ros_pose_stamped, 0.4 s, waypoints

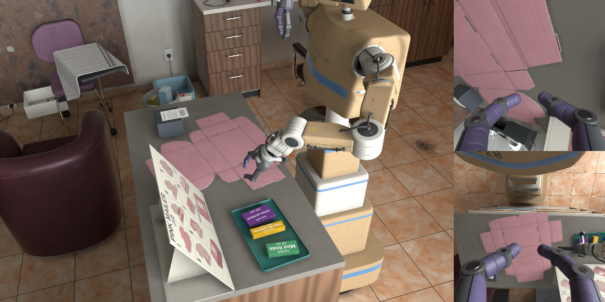R 278 50 1358, 0 0 -100, 0 100 0, 22, tips 0 -20 146, 0 19 146. L 478 253 958, 38 -49 -78, 19 87 -46, 22, tips 0 20 146, 0 -19 146. Base. Camera 779 1359 1924, -17 -78 -61, -97 25 -5
right_pose: {position: {x: 0.2779, y: 0.0502, z: 1.3579}, orientation: {x: 0.000, y: -1.000, z: 0.001, w: 0.000}}
right_gripper: {position: 0.0217}
right_thumb: {thumb_x: 0.0000, thumb_y: -0.0197, thumb_z: 0.1461}
right_index: {index_x: 0.0000, index_y: 0.0185, index_z: 0.1464}
left_pose: {position: {x: 0.4777, y: 0.2534, z: 0.9584}, orientation: {x: 0.043, y: 0.944, z: -0.251, w: 0.211}}
left_gripper: {position: 0.0220}
left_thumb: {thumb_x: 0.0000, thumb_y: 0.0196, thumb_z: 0.1464}
left_index: {index_x: 0.0000, index_y: -0.0189, index_z: 0.1464}
base: {forward: 0.0000, left: 0.0000, turn_left: 0.000}

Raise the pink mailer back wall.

right_pose: {position: {x: 0.2774, y: 0.0500, z: 1.3579}, orientation: {x: 0.000, y: -1.000, z: 0.000, w: 0.000}}
right_gripper: {position: 0.0220}
right_thumb: {thumb_x: 0.0000, thumb_y: -0.0200, thumb_z: 0.1464}
right_index: {index_x: 0.0000, index_y: 0.0189, index_z: 0.1465}
left_pose: {position: {x: 0.4875, y: 0.2323, z: 0.9492}, orientation: {x: 0.014, y: 0.956, z: -0.223, w: 0.193}}
left_gripper: {position: 0.0222}
left_thumb: {thumb_x: 0.0000, thumb_y: 0.0198, thumb_z: 0.1465}
left_index: {index_x: 0.0000, index_y: -0.0192, index_z: 0.1465}
base: {forward: 0.0002, left: 0.0006, turn_left: 0.000}
